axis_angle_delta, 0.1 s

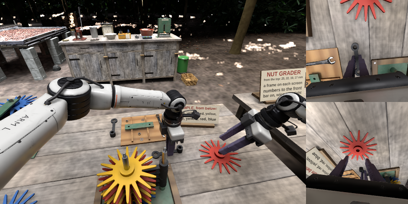R 613 -99 73, 1 50 -87, -100 4 1, 66. L 549 104 13, 0 0 -100, -84 -54 0, 13. Base. Camera 153 31 530, 78 29 -55, 35 -94 0

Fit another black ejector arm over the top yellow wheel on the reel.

right position: 0.0 0.0 0.0
left position: -0.1 0.0 1.8; gripper: 0.6
base: 0.0 0.0 0.0
